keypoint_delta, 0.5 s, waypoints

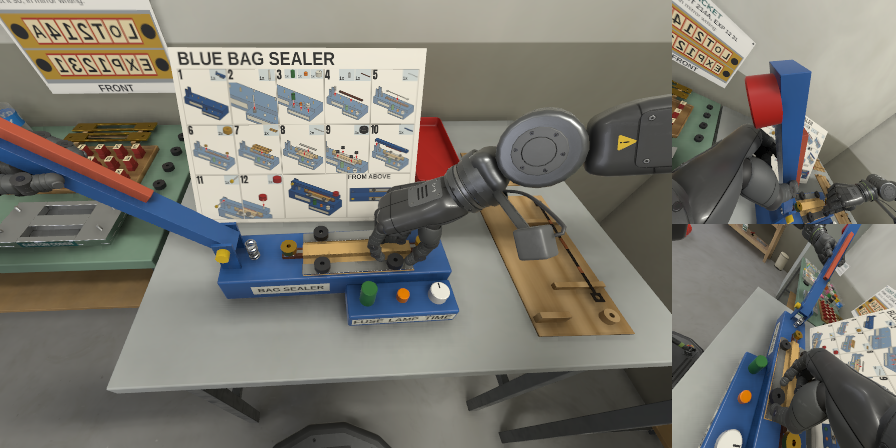R 93 359 236, -1 100 0, -99 -1 14, 16, tips 15 25 124, 15 68 125, 7 43 67, -10 41 59, -22 40 54. L -292 204 246, 98 17 4, 4 0 -100, 16, tips 15 -24 124, 15 -66 126, 6 -45 62, -10 -43 55, -22 -41 51. Base. Head -4 40. Camera 447, 1 77 64, 100 -1 0

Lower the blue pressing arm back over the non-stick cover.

R501502501492500535509500466t500500500i500502500m500501508r500499503l501499504 L501500501499500514500500484t502485497i502515496m500500500r500500500l500500500 B500500500
